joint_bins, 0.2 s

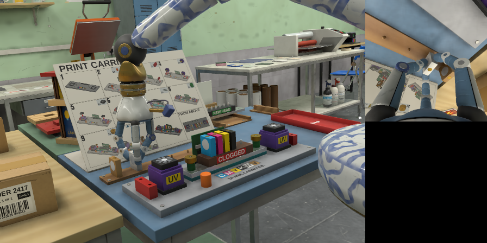R joints -23 57 18 68 -16 56 -49, 553 333 23, 0 5 -100, -1 100 5, 21, tips 0 -4 145, 23 12 146, -23 12 146. Torso joints 517. Base. Camera -181 703 304, 80 -55 -24, -59 -81 -8

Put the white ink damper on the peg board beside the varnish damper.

128 128 128 128 128 128 128 40 128 121 132 141 134 134 115 134 134 128 128 128 128
